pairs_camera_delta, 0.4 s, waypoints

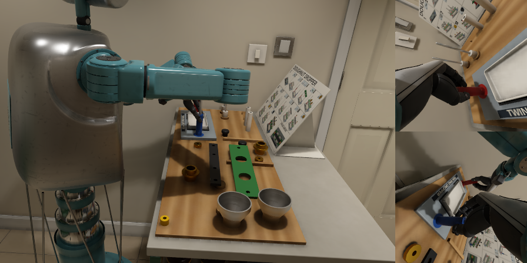R 5 -53 1193, 43 83 36, 1 -41 91, 17, tips 13 29 125, 22 61 126, 4 61 125. L 0 -151 1412, -23 64 74, -92 11 -38, 15, tips 14 -31 124, 21 -58 124, 4 -63 126. Base. Camera 532, 7 -91 -41

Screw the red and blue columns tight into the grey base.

R: position x=+0 y=+0 z=-1 rotation rx=-0.3 ry=+0.6 rz=+0.1 grip=+3 thumb thumb_x=+0 thumb_y=-1 thumb_z=+0 index index_x=+0 index_y=+1 index_z=+0 middle middle_x=+0 middle_y=+1 middle_z=+0 | L: position x=-1 y=-3 z=+2 rotation rx=+0.3 ry=+0.0 rz=+0.2 grip=+3 thumb thumb_x=+0 thumb_y=+2 thumb_z=+0 index index_x=+0 index_y=-1 index_z=+0 middle middle_x=+0 middle_y=-1 middle_z=+0 | base forward=+0 left=+0 turn_left=+0.0
